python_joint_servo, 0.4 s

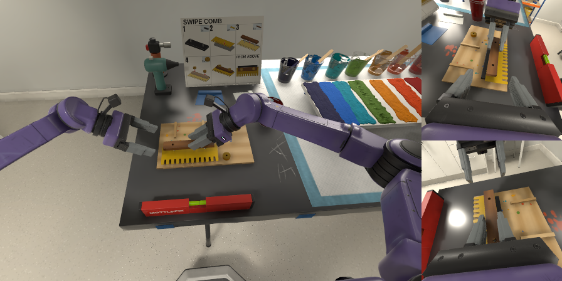R joints 74 40 97 95 100 55 -65, 520 12 60, 1 79 -62, 100 -1 0, 27. L joints 80 60 91 96 119 66 -92, 522 140 79, 0 -82 -57, -100 0 0, 80. Torso joints 618. Base. Head -5 52. Camera 125 -6 567, 61 -5 -79, -9 -100 0
right.servo_j([1.290, 0.693, 1.689, 1.660, 1.745, 0.967, -1.134])
right.gripper.move(0.027)
left.servo_j([1.398, 1.047, 1.580, 1.673, 2.078, 1.158, -1.611])
left.gripper.move(0.080)
torso.move(0.618)
base.move(0.000, 0.000, 0.000)
head.move(-0.087, 0.908)

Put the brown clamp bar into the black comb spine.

right.servo_j([1.270, 0.688, 1.683, 1.648, 1.745, 0.953, -1.148])
right.gripper.move(0.000)
head.move(-0.085, 0.906)
